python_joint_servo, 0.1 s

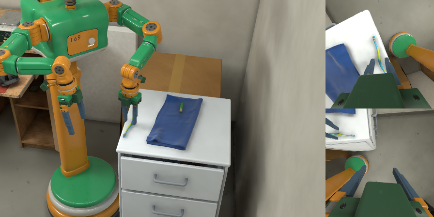R joints 94 53 -90 105 -91 84 -163, 398 -181 139, 15 8 -99, 57 -82 2, 80. L joints 88 15 -109 83 91 -71 5, 381 51 32, -1 0 -100, -89 -46 1, 29. Torso joints 806. Camera 1428 -646 1085, -61 50 -62, 61 79 5
right.servo_j([1.640, 0.927, -1.565, 1.828, -1.581, 1.462, -2.851])
right.gripper.move(0.080)
left.servo_j([1.534, 0.266, -1.900, 1.441, 1.584, -1.233, 0.084])
left.gripper.move(0.029)
torso.move(0.806)

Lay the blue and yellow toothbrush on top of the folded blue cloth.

right.servo_j([1.640, 0.928, -1.565, 1.829, -1.582, 1.462, -2.850])
left.servo_j([1.496, 0.254, -1.913, 1.412, 1.556, -1.204, 0.083])
